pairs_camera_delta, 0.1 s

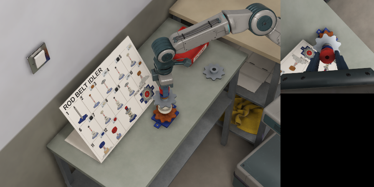R 92 -17 1795, 5 60 80, 18 78 -60, 39. Camera 1621, -6 -60 -80

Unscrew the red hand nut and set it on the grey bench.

position x=+2 y=-1 z=+0 rotation rx=-1.2 ry=-17.2 rz=-23.3 grip=-14
